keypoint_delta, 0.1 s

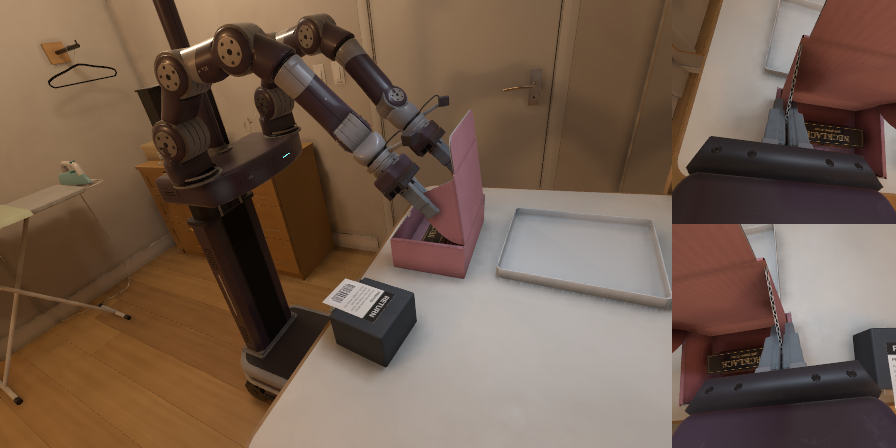R 134 342 612, 60 73 -33, -48 0 -88, 6. L 241 338 810, 59 73 -34, -50 0 -87, 6. Base. Camera 502, -9 48 87, 98 18 0

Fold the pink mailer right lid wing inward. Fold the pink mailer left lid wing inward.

R487516514510481481514482493 L481515503521481500515481493 B500500500
